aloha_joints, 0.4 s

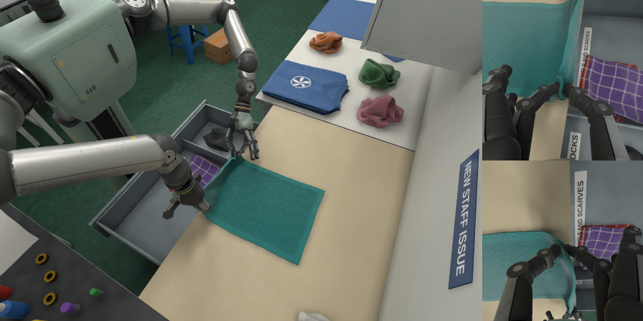R joints 107 28 -123 107 -57 7 -13, 506 -125 846, 3 8 -100, -100 1 -3, 0, tips 0 -11 143, 23 89 140, 0 7 144, -23 82 144. L joints 61 62 -80 112 -41 7 137, 499 127 841, 17 -69 -70, -99 -12 -12, 0, tips 0 8 146, 23 -77 145, 0 -9 148, -23 -77 145. Torso joints 690. Base. Camera 832 -357 1592, -32 49 -81, 87 49 -4
[1.069, 1.088, -1.394, 1.960, -0.724, 0.114, 2.395, 0.00, 0.000, 0.008, 0.146, 0.023, -0.077, 0.145, 0.000, -0.009, 0.148, -0.023, -0.077, 0.145, 1.875, 0.497, -2.153, 1.873, -0.993, 0.121, -0.221, 0.00, 0.000, -0.011, 0.143, 0.023, 0.089, 0.140, 0.000, 0.007, 0.144, -0.023, 0.082, 0.144, 0.690, 0.000, 0.000, 0.000]

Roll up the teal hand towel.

[1.082, 1.036, -1.388, 1.868, -0.744, 0.144, 2.370, 0.00, 0.000, -0.017, 0.131, 0.023, -0.077, 0.145, 0.000, 0.031, 0.121, -0.023, -0.078, 0.145, 1.840, 0.420, -2.165, 1.649, -1.027, 0.326, -0.352, 0.00, 0.000, 0.009, 0.133, 0.023, 0.089, 0.140, 0.000, -0.020, 0.127, -0.023, 0.082, 0.144, 0.690, 0.000, 0.000, 0.000]
